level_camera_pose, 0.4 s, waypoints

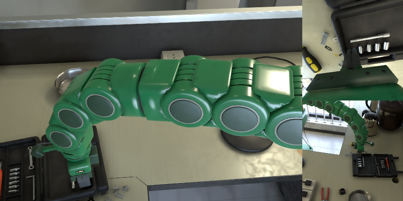R -171 722 477, 0 100 0, -26 0 96, 4. Camera 759, 0 68 74, 100 0 0
R457680369500600500474500596004

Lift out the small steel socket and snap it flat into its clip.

R457683369500600500474500597000
